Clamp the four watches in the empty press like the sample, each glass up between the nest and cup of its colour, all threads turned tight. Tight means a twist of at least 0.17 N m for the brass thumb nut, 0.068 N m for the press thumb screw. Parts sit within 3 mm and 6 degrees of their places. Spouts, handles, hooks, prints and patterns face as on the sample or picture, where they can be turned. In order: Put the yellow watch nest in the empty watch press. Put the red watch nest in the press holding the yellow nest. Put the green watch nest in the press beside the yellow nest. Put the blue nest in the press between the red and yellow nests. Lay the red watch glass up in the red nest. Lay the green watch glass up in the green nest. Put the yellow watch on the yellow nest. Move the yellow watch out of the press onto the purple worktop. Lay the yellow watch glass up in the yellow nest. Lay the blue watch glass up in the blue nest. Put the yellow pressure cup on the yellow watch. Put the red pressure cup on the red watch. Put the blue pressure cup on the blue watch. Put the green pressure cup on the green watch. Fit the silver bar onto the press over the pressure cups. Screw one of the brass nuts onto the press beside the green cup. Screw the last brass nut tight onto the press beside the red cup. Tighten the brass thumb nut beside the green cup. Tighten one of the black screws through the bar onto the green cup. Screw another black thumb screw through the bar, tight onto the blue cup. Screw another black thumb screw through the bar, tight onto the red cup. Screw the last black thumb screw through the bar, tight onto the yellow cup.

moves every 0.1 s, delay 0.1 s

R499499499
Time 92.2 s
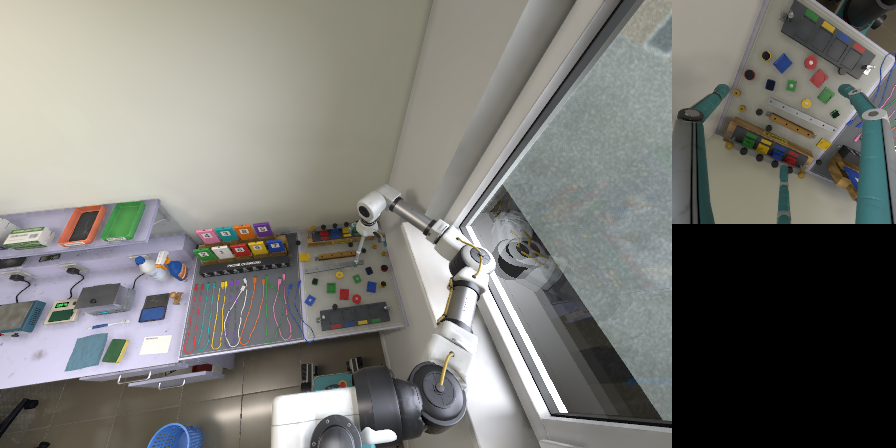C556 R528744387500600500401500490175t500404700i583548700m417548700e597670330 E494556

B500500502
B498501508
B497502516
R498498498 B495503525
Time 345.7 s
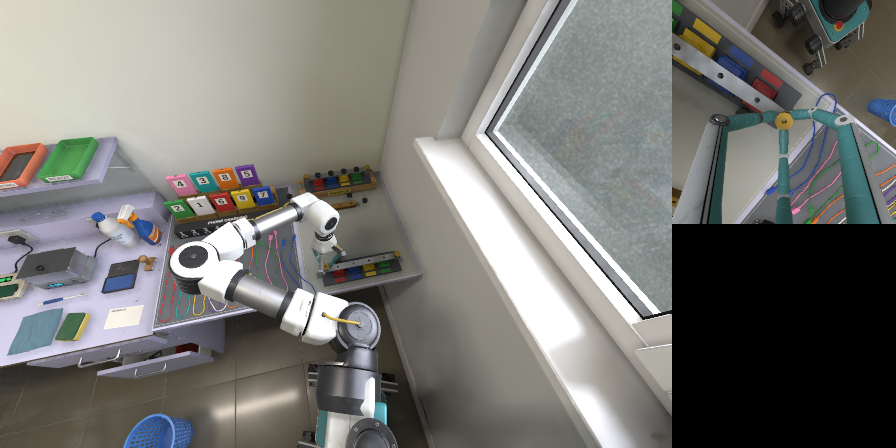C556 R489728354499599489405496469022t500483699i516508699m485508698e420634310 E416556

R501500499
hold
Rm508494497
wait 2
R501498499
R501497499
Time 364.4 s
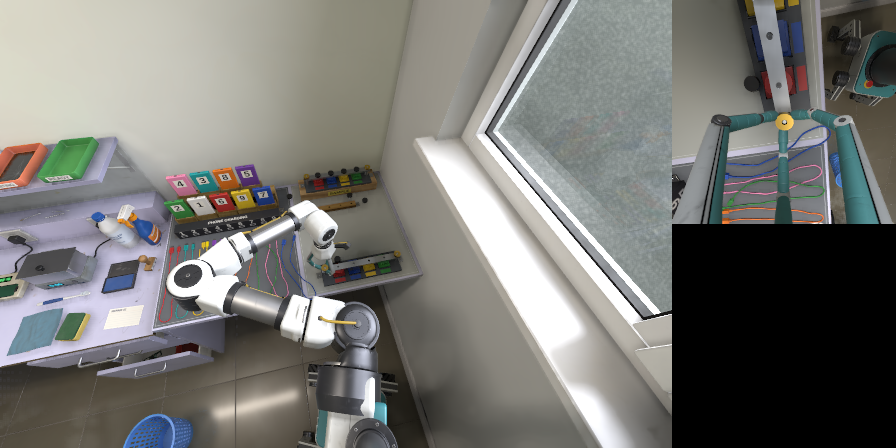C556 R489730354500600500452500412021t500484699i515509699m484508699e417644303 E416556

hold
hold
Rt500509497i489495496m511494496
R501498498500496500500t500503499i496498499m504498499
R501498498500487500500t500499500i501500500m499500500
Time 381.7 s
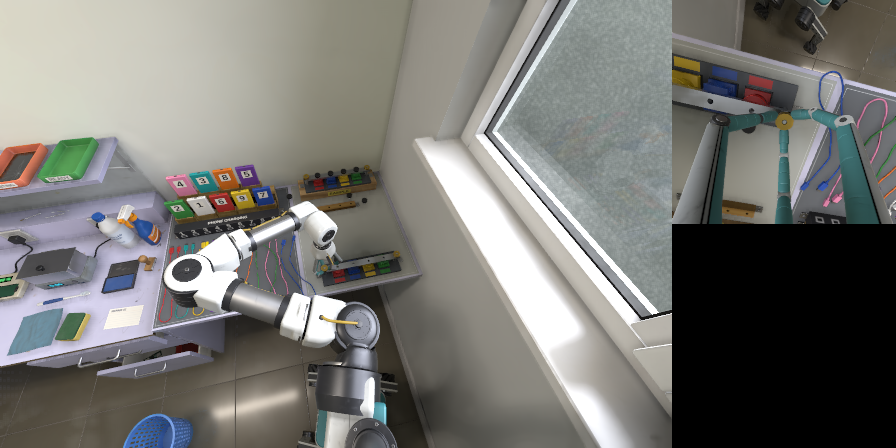C556 R488731354500600500404500526022t500483699i516509699m485509700e417639304 E416556

R501498498500579501500t500508498i487494496m513491496
R501499499500580501500t500509497i486493495m514490494
R501499499500580500500t500510497i485492495m516489494
R501499499500580500500e500502501
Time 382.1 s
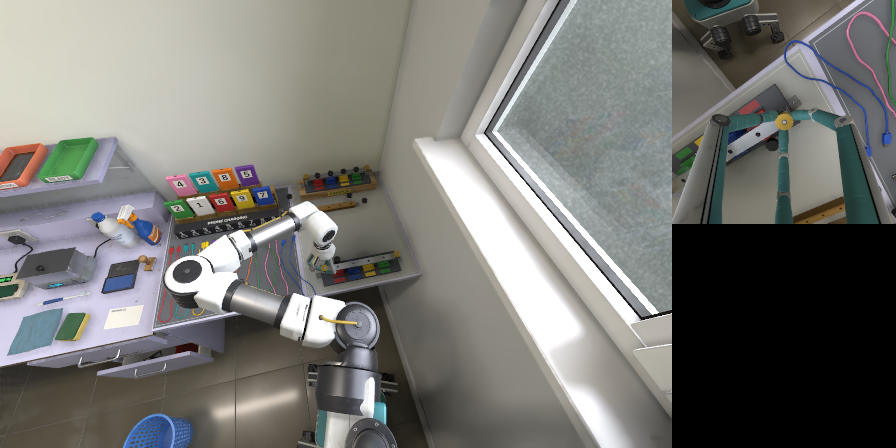C556 R488731354500600500456500590022t500484699i515510699m485508700e417640304 E416556

R501498499500580500500
R501498499500580500500m515490494
R501499499500580501500
R501499499500580500500
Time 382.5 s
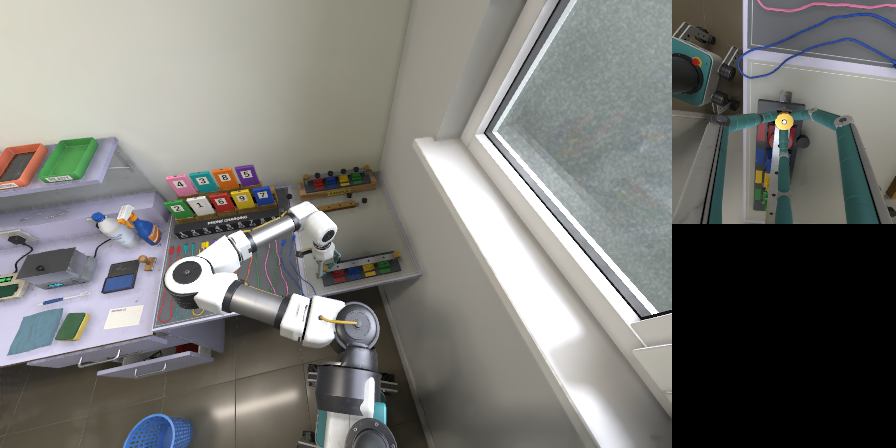C556 R488731354500600500539500592022t500483699i515509699m485508700e417641303 E416556

R501499499500580501500
R501498499500580500500
R501498499500580500500
R501499499500580500500
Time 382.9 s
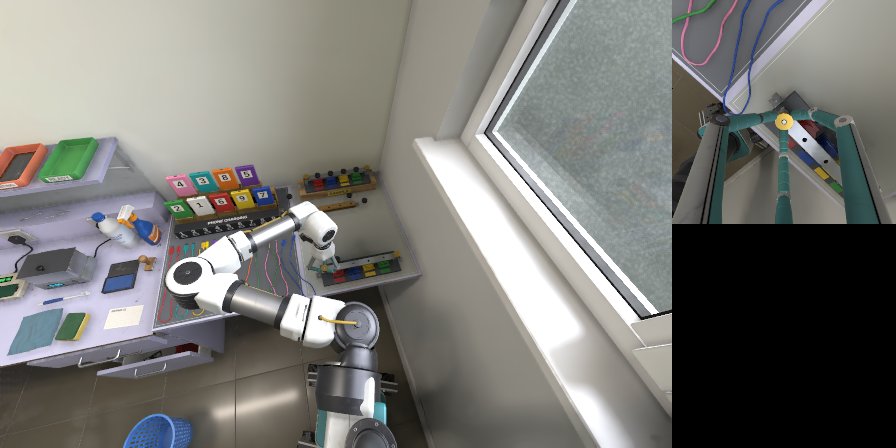C556 R488731354500600500595500530022t500483699i515509699m485508700e417642303 E416556

R501499499501580500500t500511497i484493495m514489495
R502499499501580500500
R501498499500580500500e500501501
R501499498500580501500
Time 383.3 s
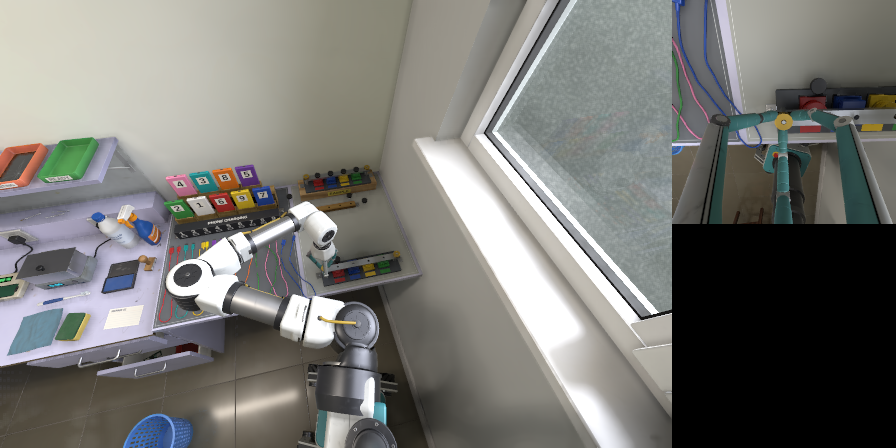C556 R488732354500600500585500448022t500483699i514510699m483507700e417643303 E416556

R501499498500580501500i487493495m516491494
R501499498500580500500
R501498499500580500500
R501498499500578500500
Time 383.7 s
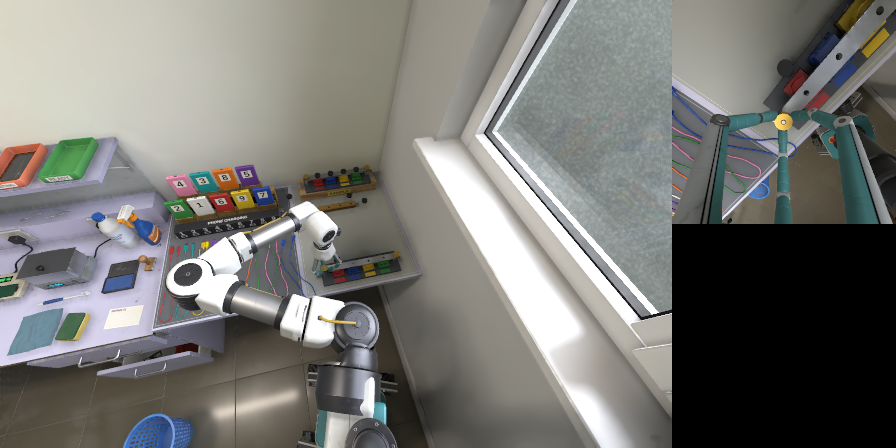C556 R488732354500600500516500401022t500483699i514510699m484507700e417643303 E416556

R501498499500568500500
R501499499500555500500
R501499499500536500500i487492495
hold
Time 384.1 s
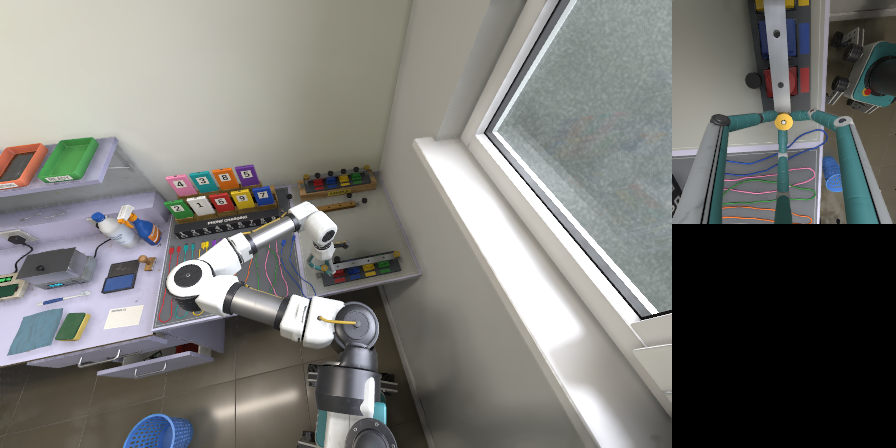C556 R488732354500600500453500412022t500483699i514510699m484507700e416644303 E416556

hold
hold
hold
hold
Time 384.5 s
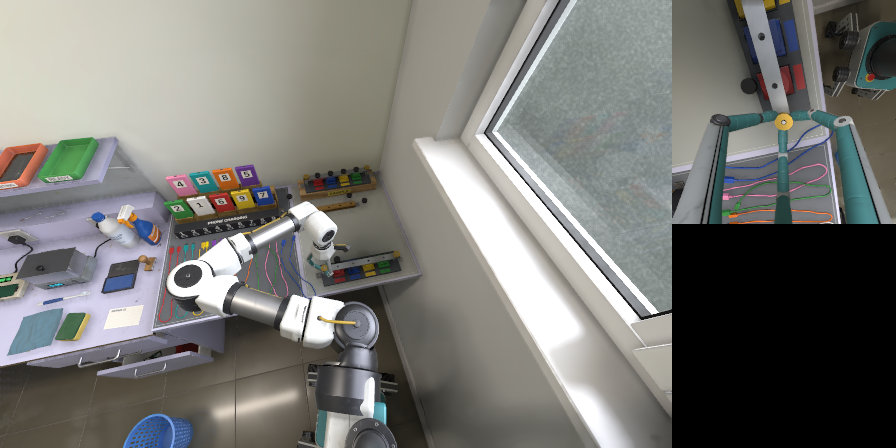C556 R488732354500600500447500415025t500481699i516510700m482508700e416644303 E416556

Rt500509497i490493496m512493496
Rt500503499i497498499m504498499
Rt500499500i501500500m499500500
Rt500499500i501501500m499501500
Rt500498500i501501500m499501500
Rt500498500i502501500m498501500
Rt500494500i505502500m495503500
Rt500496500m497503499
Rt500497500
Ri501500500
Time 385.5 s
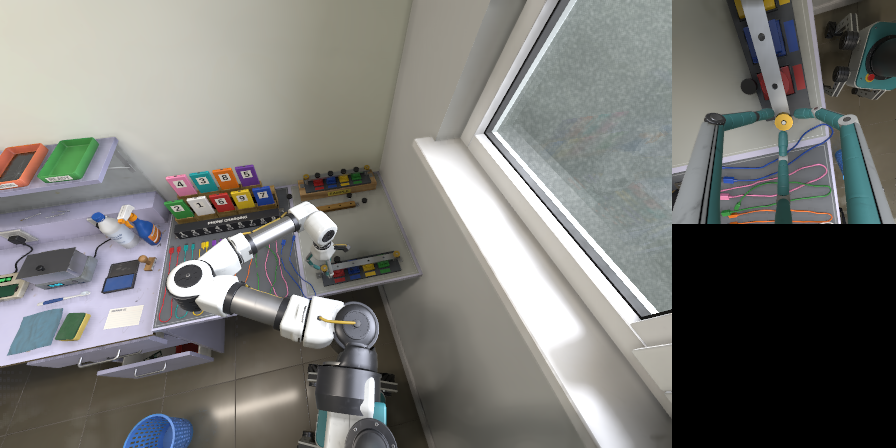C556 R488732354500600500447500415036t500476699i521513700m478512699e416644303 E416556

R501498499500498500500
R501498499500489500500
R501498499500476500500m501500500
R501498499500458500500e501497502
R501499499500442500500
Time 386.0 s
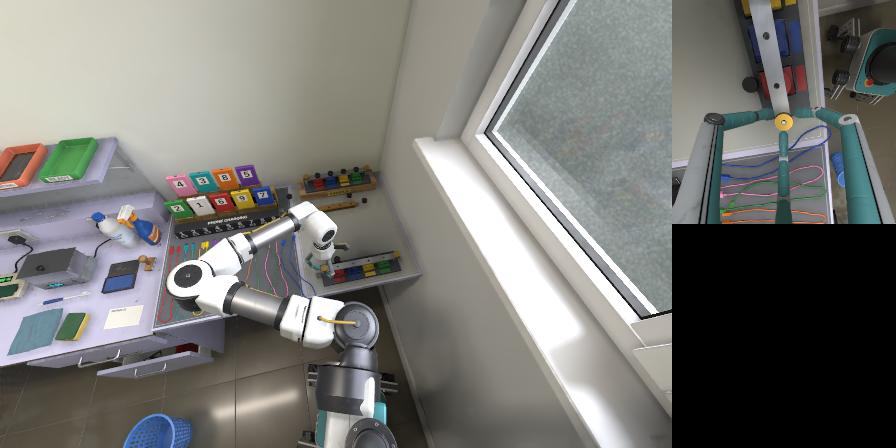C556 R488731354500600500460500408036t500476699i521512700m479512699e416644303 E416556

R501499499500432500500
R501499499500427500500
R501499499500426500500
R501498499500425500500
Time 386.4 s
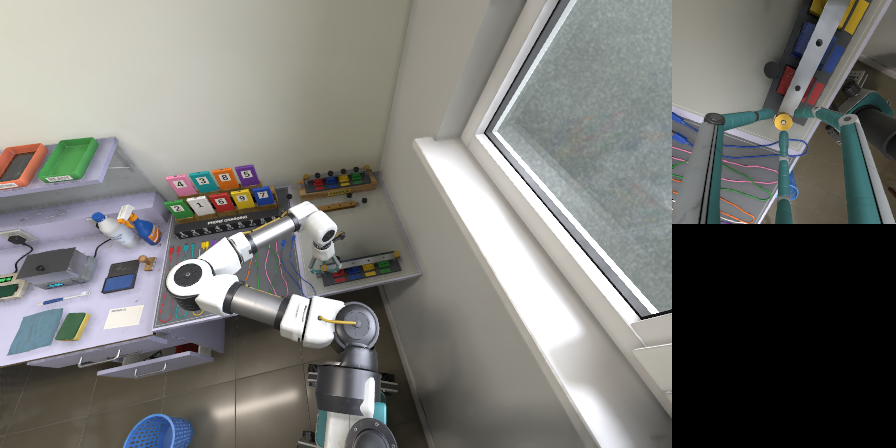C556 R489731354500600500529500404036t500476699i521512700m479512699e417643303 E416556

R501498499500425500500
R501498499500425500500e501496502
R500499498500425500500
R500499498500425500500
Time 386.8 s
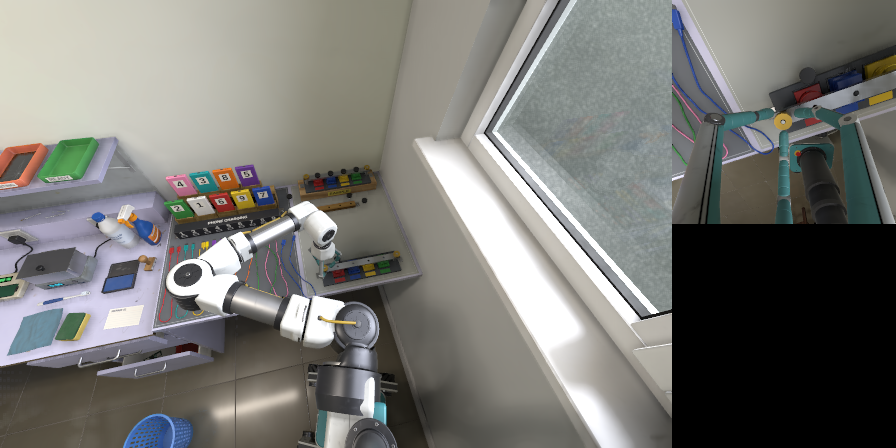C556 R489731354500600500589500455036t500476699i521512700m479512699e417642303 E416556

R501499499500424500500
R501499499500426500500
R501499499500436500500
R501499499500449500500t500503500i497498500m502499500
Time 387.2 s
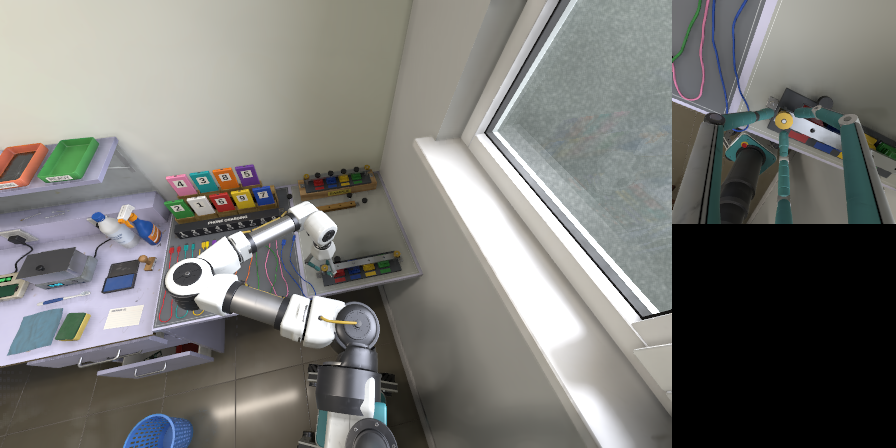C556 R489731354500600500594500533036t500476699i521512700m479512699e417641303 E416556

R501499499500467500500t500505500i495497500m504498500
Rm504498500
Rt500505500i495497500m504498500
Rt500505500i495497500m504498500
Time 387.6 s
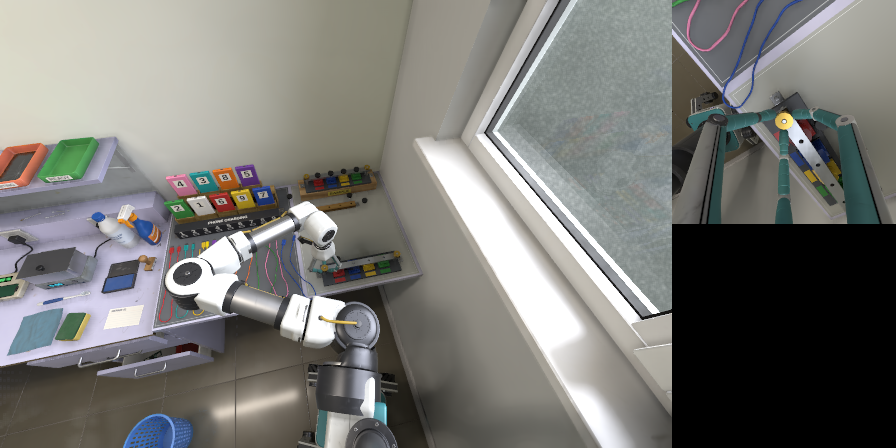C556 R489731354500600500577500564026t500480699i517510700m483510699e417641303 E416556

Rt500499500i499499500m504498500
Rt500502500i497498499m501499500
Rt500511496i486491494m512493495
Rt500521493i474485489m523487490
Rt500524491i471483486m527485487
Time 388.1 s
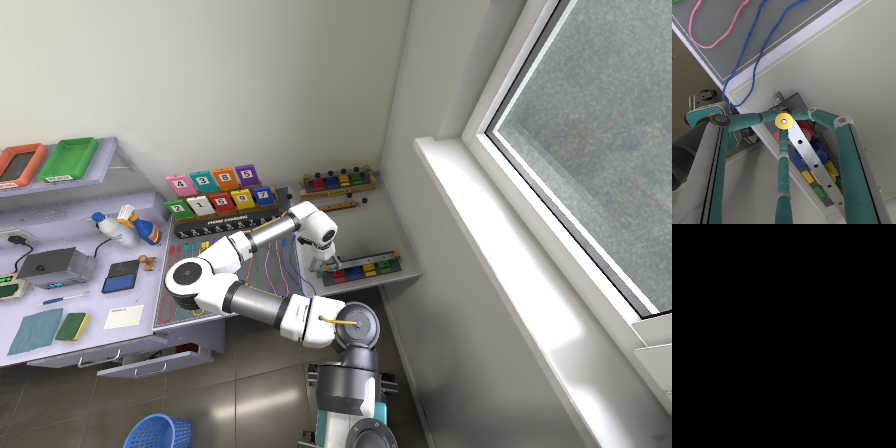C556 R489731354500600500576500565021t500483699i515509700m485508699e417641303 E416556

Rt500518494i476485490m522488491
Rt500518494
hold
Rm522489491
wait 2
R501498499500515501500
R501498499500531501500
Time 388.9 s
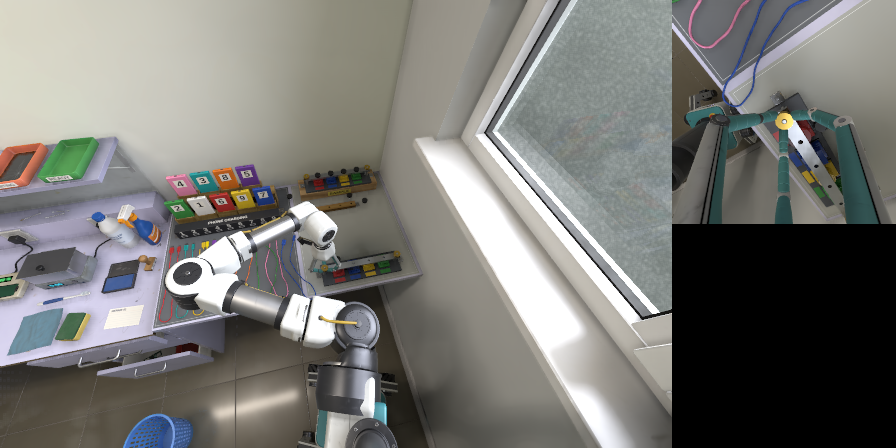C556 R489731354500600500576500565021t500483699i515509700m486507699e417641303 E416556

R501498499500544501500
R501498499500547500500
R501498499500536500500
hold
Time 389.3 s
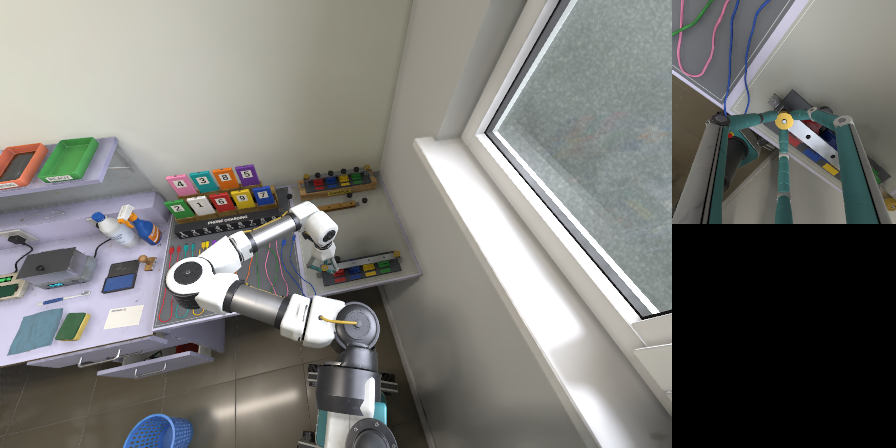C556 R489731354500600500596500527021t500483699i515509700m486508699e417642304 E416556

hold
hold
Rt500519493i474484488m524489490
R501498500500501500500t500522492i471482486m527487488
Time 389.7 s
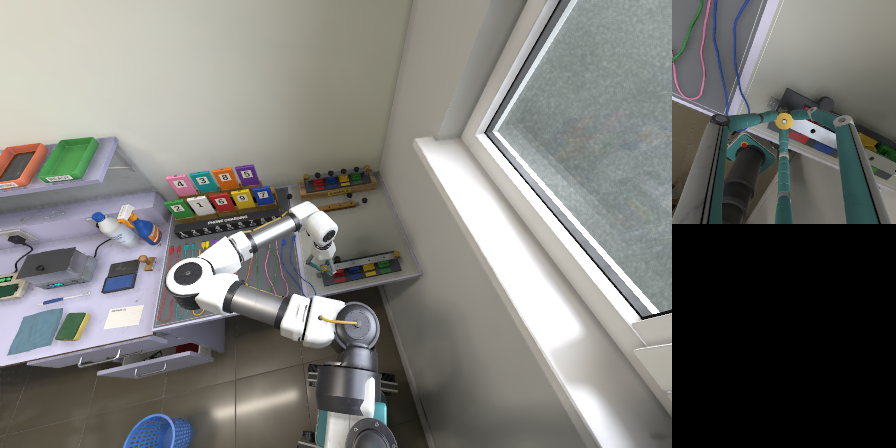C556 R489731354500600500599500515021t500483699i515509700m486508699e417642304 E416556

Rt500519493i474484488m524489490
Rt500522492i471482486m527487488
Rt500524491i468481485m530485487
R501498499501502500500t500525490i466480483m531484485
R501498499501510500500
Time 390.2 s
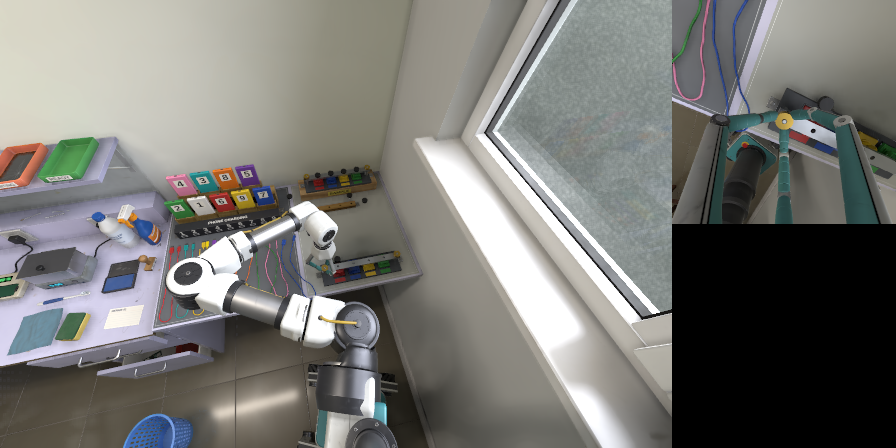C556 R489731354500600500599500514020t500484699i515509699m486508699e417642304 E416556

R501498500500521500500
R502498500500529500500
R502498500500532500500
R502498500500525500500
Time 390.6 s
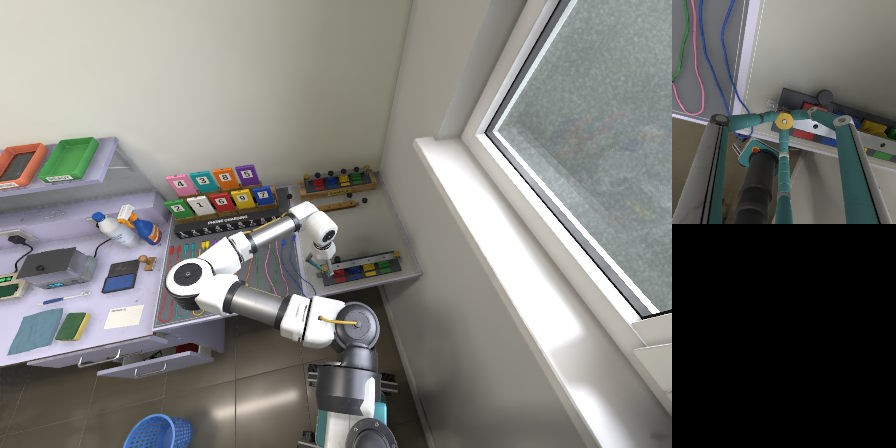C556 R489731354500600500599500489020t500484698i515508699m486508699e417643304 E416556

hold
hold
hold
hold
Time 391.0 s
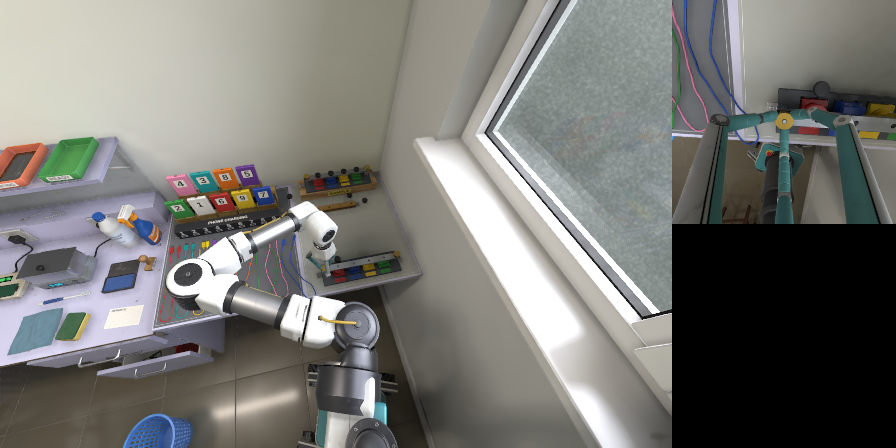C556 R489731354500600500597500476020t500484698i515508699m487508699e417643304 E416556

hold
R502497500501511500500e501497501
R502497500501522500500
R502497500500530500500
R502497500500532500500i465482484m530482486
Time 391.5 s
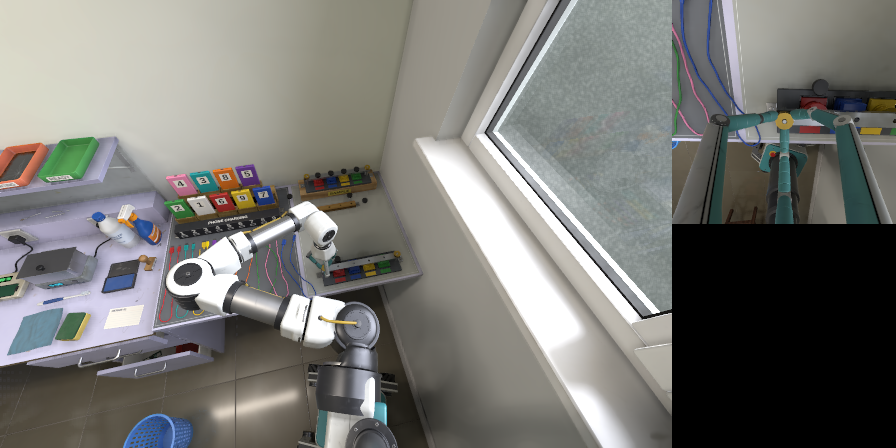C556 R489731354500600500593500464020t500484698i516508699m487509699e417642304 E416556

R502497500500525500500
Ri464484483m528481486
hold
hold
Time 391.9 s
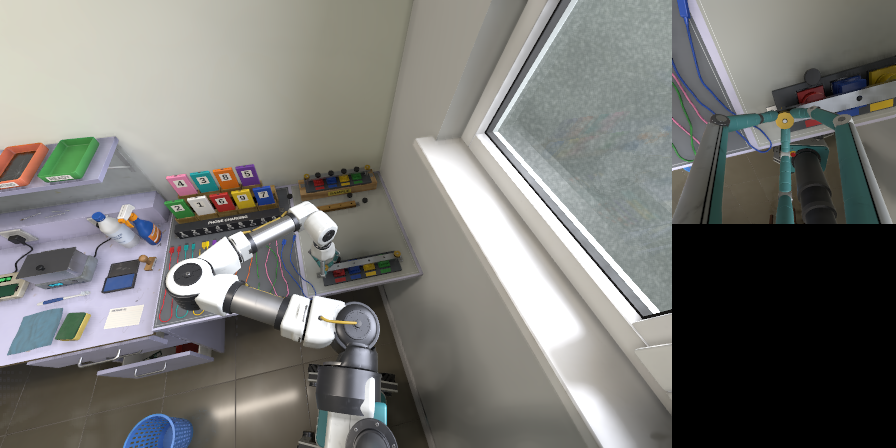C556 R489731354500600500582500443020t500484698i517507700m488510698e417642304 E416556

Rt501525491i462485483m526480486
hold
R503497500501503500500
R503497500501511500500
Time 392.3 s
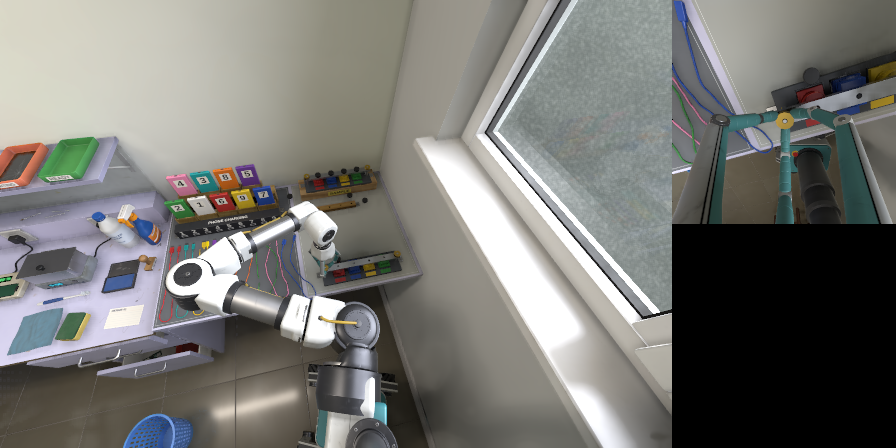C556 R489731354500600500581500442020t500484699i517507700m488509699e417642303 E416556

R503497500500520500500t501524491i462486483m526479486
R503497500500519500500
hold
R503497499500507500500
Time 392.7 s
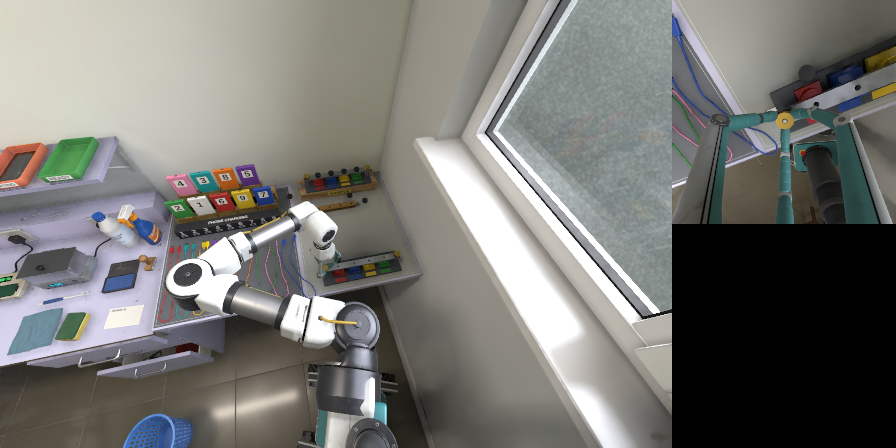C556 R489731354500600500571500430021t500483699i516507700m488510699e417642304 E416556

Rt501525491i462488483m527476485
hold
hold
R502497498500511500500t501525491i461489483m527475485
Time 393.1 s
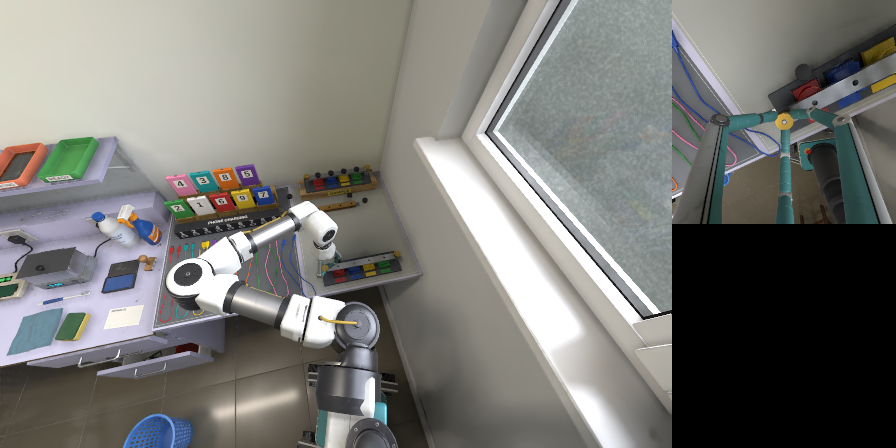C556 R489731354500600500569500427020t500484699i515507700m487510699e417642303 E416556

R502497498500520500500t501525491m526475485
R502497498500520500500t501524491i461490483m526474485
Rt501524491i460491482m525473485
Rt501524491i459493482m524472485
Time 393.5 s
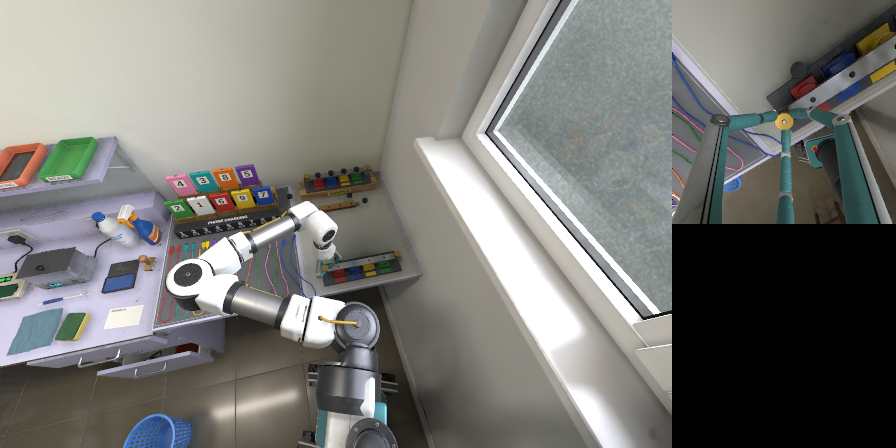C556 R489731354500600500557500418020t500484699i516505699m488511699e417643303 E416556

Rt501524491i459494482m524471485
Rt501524491
Rt501524491i459495482m524470484
R502497498500503500500t502524491
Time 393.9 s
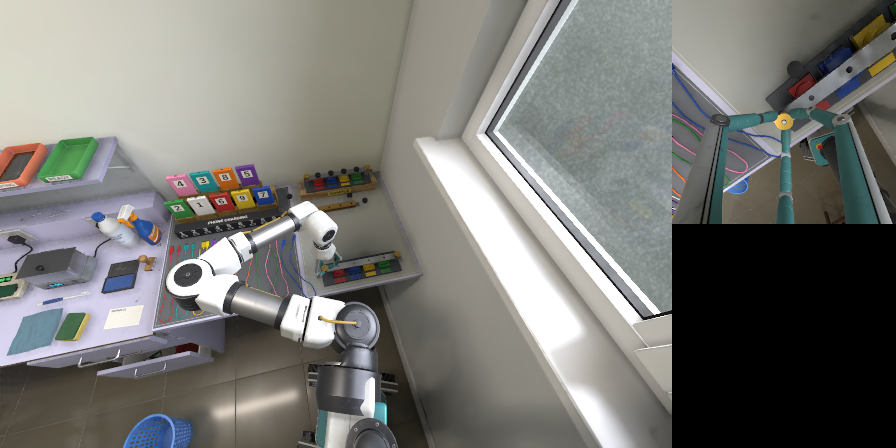C556 R489731354500600500554500416020t500484699i516505699m488511699e417643303 E416556

R502497498500512500500t502524491i458496482m523469484
R502497498500521500500t502524491
R502497498500520500500t502524491i458497482m523469484
Rt502524491m523468484
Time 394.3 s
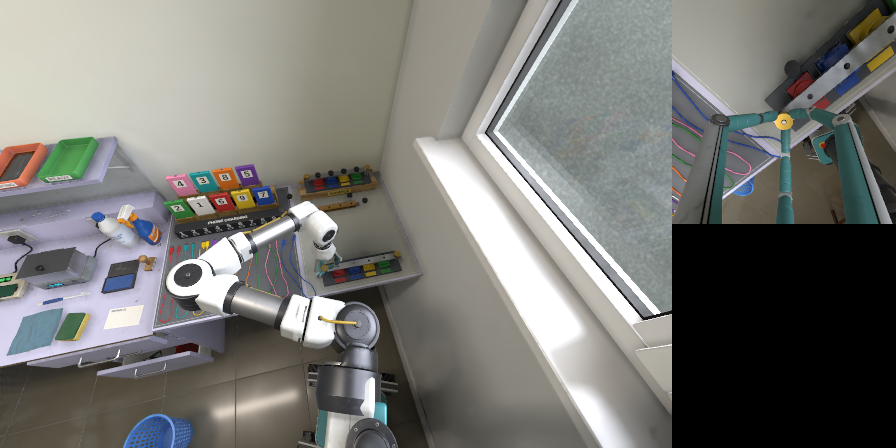C556 R489731354500600500544500410020t500484699i516505699m487510699e417643303 E416556

Rt502524491i457498482
Rt502524491i457499482m522467484
Rt502524491m522466484
Rt502524491
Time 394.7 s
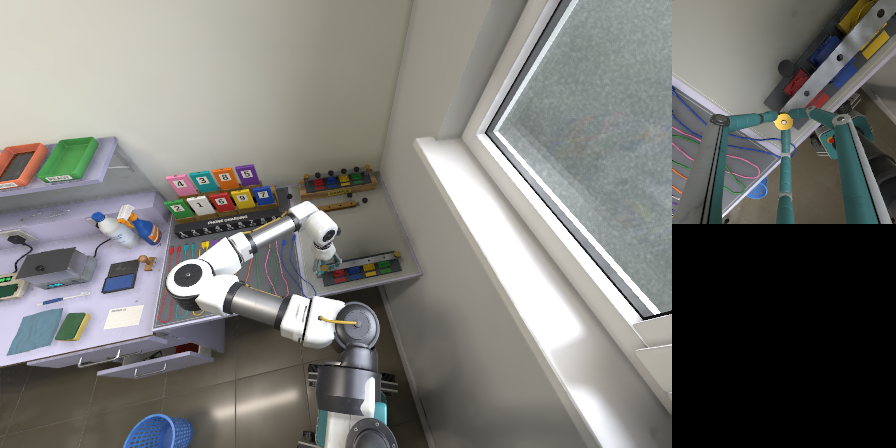C556 R489731354500600500538500407020t500484699i515505699m487511699e417643303 E416556

R501497498500503500500t502524491
R501497498500508500500t502524491m522465483
R501497498500512501500t502524491
R501497498501512501500t502524491m521464483
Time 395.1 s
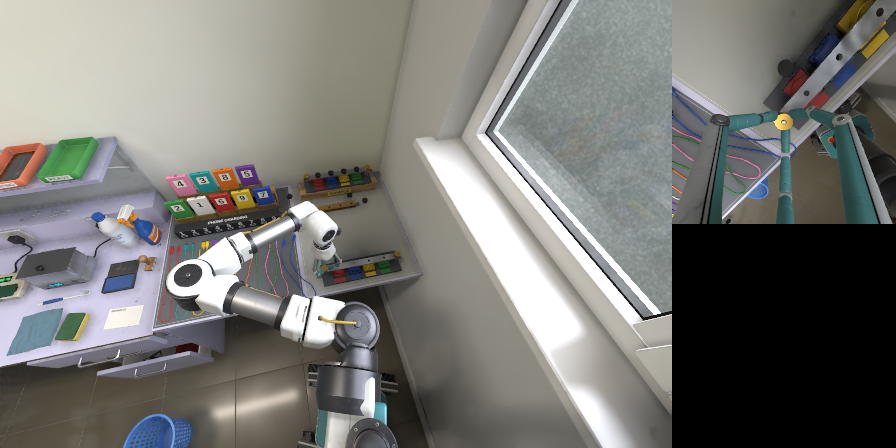C556 R489731354500600500535500406020t500484699i515505699m487510699e417643303 E416556

Rt502524491
Rt502524491
R501497499500503500500t502524491i457500482
Rt502524491
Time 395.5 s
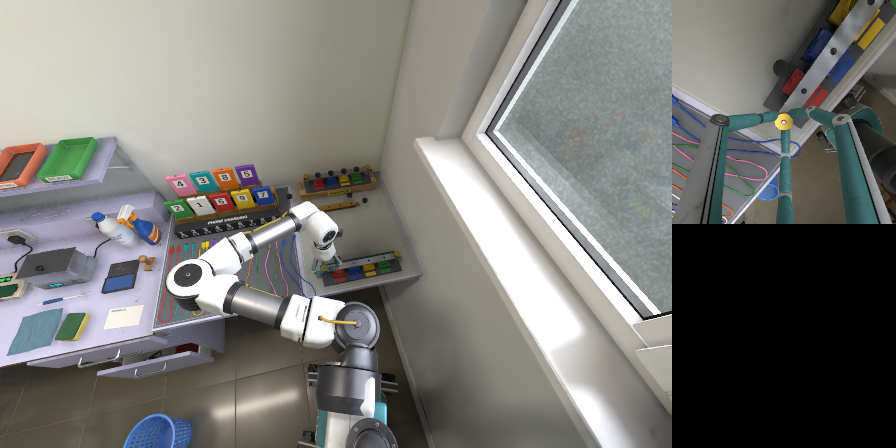C556 R489731354500600500528501404020t500484699i516505699m487510699e417643303 E416556

Rt502524491
R501497498500502500500t502524491
R501497498500507500500t502524491
R501497498500512500500t502524491
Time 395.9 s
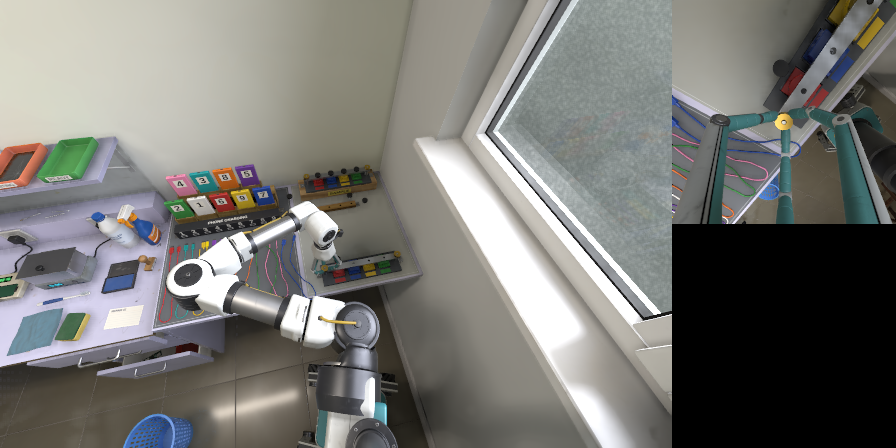C556 R489731354500600500526500404020t500484698i515505699m487511699e417643303 E416556

R501497498500512500500t502524491
Rt502524491
Rt502524491
Rt502524491
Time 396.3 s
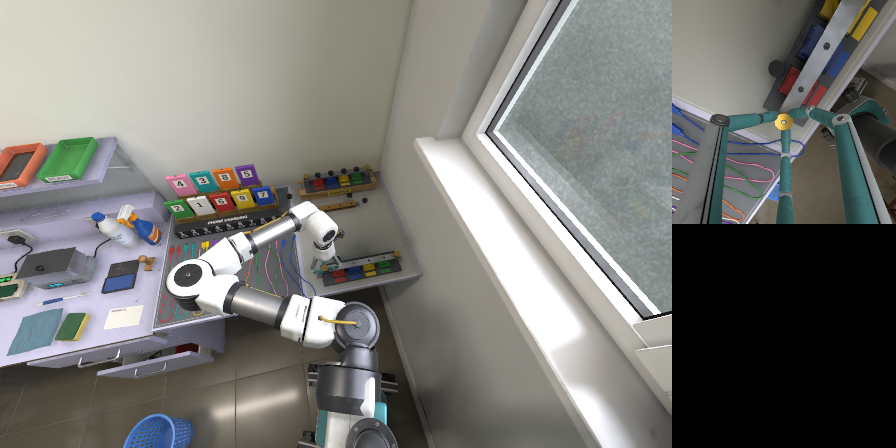C556 R489731354500600500518500402020t500484699i516504699m488511699e417643303 E416556

Rt502524491i457501483
Rt502524491
R501497498500503500500t502524491
R501497498500508500500t502524491
R501497498500513500500t502524491
R501497499500512500500t502524491
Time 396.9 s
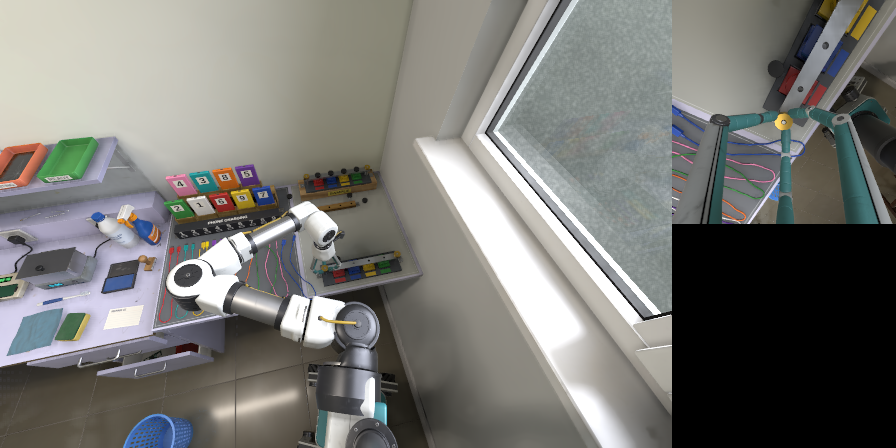C556 R489731354500600500515500401020t500484699i516504699m488511699e417643303 E416556

R501497499500509500500t502524491
Rt502524491
Rt502524491
Rt502524491
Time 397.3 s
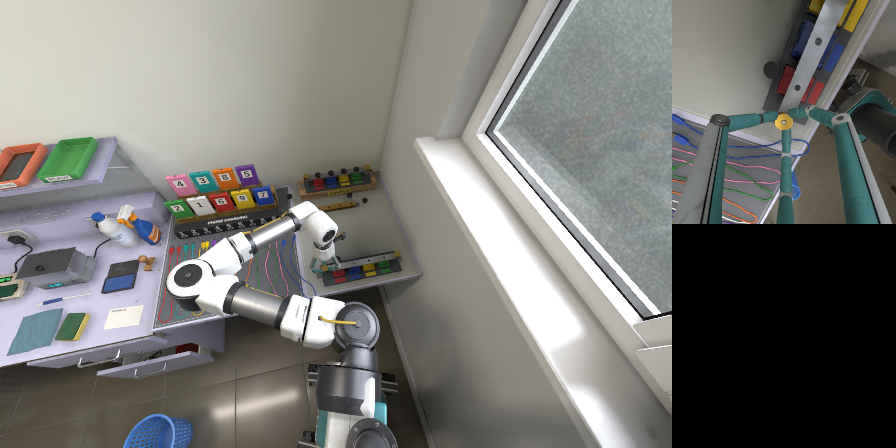C556 R489731354500600500507500400020t500484698i516503699m488512699e417643303 E416556

R501497498t502524491
Rt502524491
Rt502524491
R501496498t502524491
R501495497t502524491
Rt502524491
Rt502524491
Rt502524491
Rt502524491
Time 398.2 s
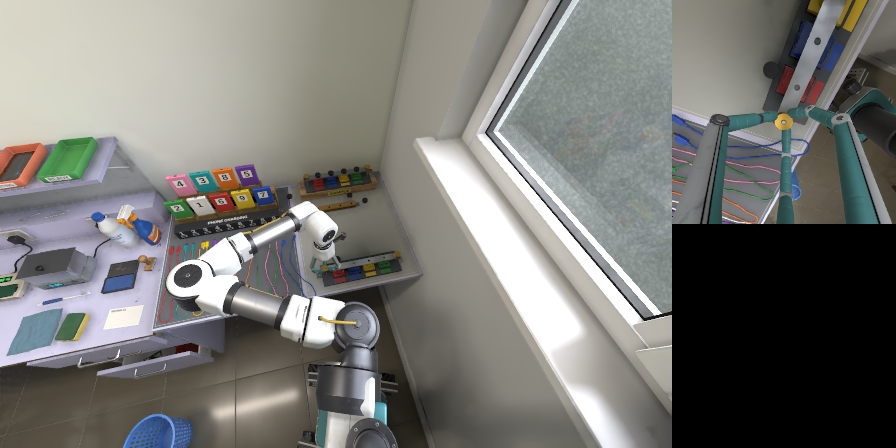C556 R489731354500600500507500400020t500484699i516503699m488511699e417643302 E416556

Rt502524491
Rt502524491
R501496498500505500500t502524491
R501496498500511500500t502524491
R501496498500513500500t502524491
Rt502524491e501497502
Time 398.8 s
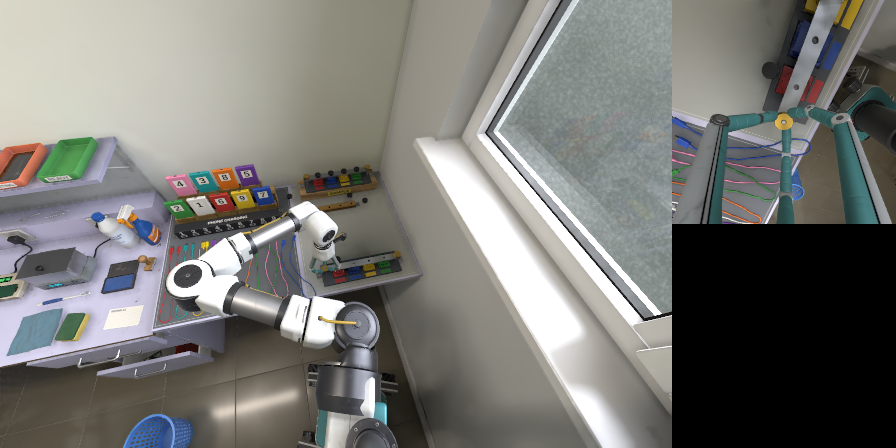C556 R489731354500600500501500400020t500484699i516502699m489512699e417643302 E416556

Rt502524491
Rt502524491
Rt502524491
Rt502524491
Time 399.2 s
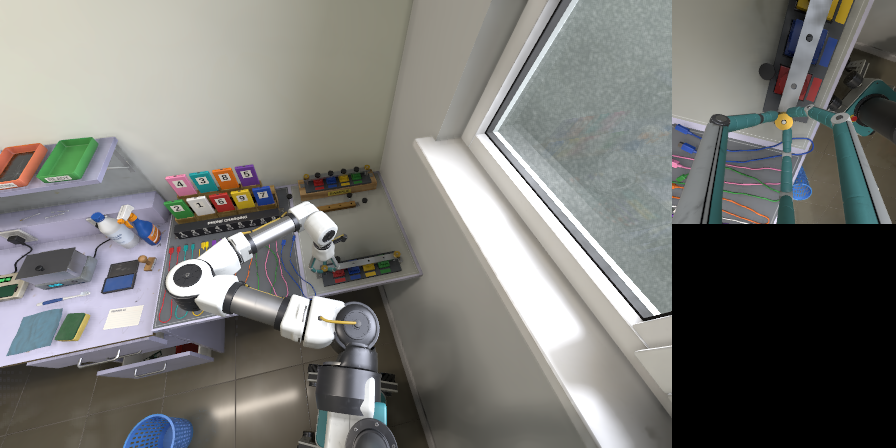C556 R489731354500600500497500400020t500484699i516502699m489512699e417643302 E416556

Rt502524491
Rt501512496i478499493m513483493
Rt500501500i500500501m500500501
Rt500499500i501501500m499500500
Rt500499500i500502500m497499500
R502497498t500499499i500503499m496499499
Rt500498500i501503500m497500500
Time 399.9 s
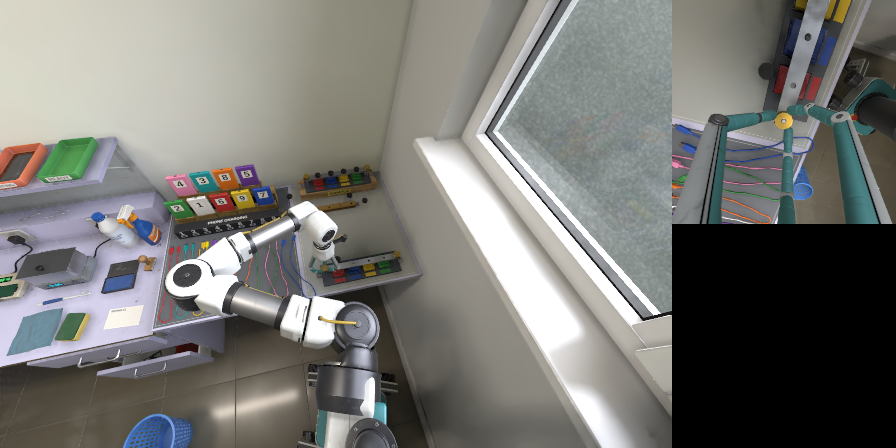C556 R489731354500600500496500400025t500480699i519501699m488514699e417642302 E416556

Rt500495500i504508500m494501500
Rt500494500i503508500m494500500
Rt500496500m494499500
Rt500500501i500503500
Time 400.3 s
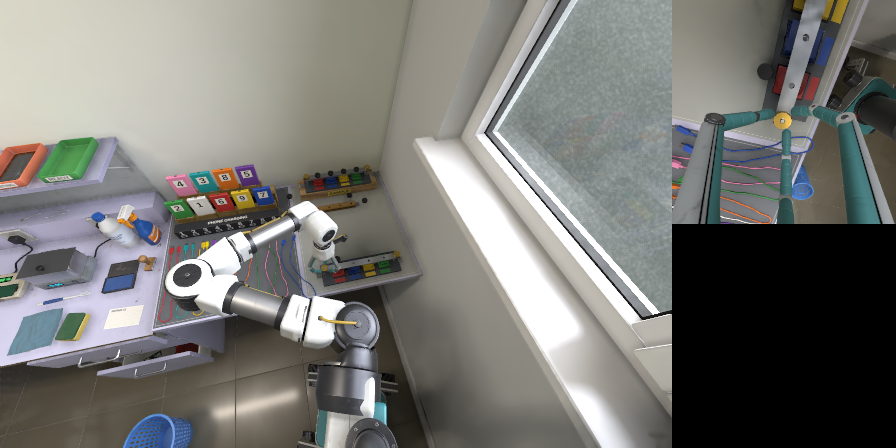C556 R489730354500600500495500400036t500475699i522510699m482514699e417642303 E416556

Rt500502500
Rt500501500i499501500
Rm499499501
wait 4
R501500500
hold
hold
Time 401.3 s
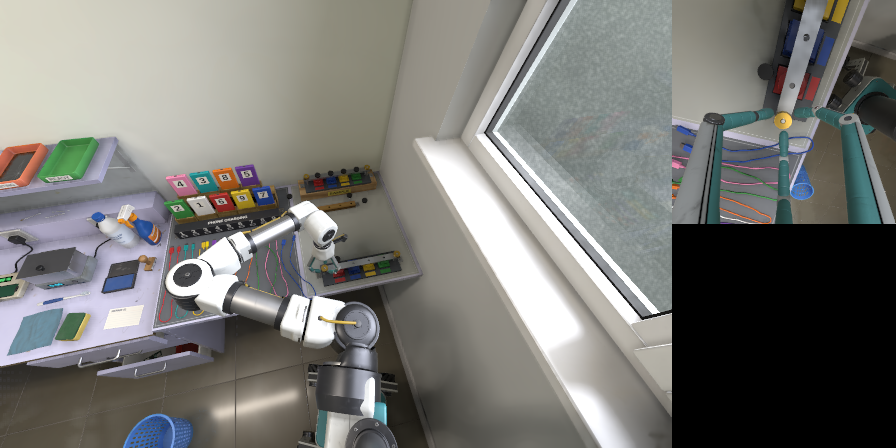C556 R489731354500600500495500400036t500475699i521512699m478512700e417643303 E416556

hold
hold
R501494499
R503489499
R510484500500497500500
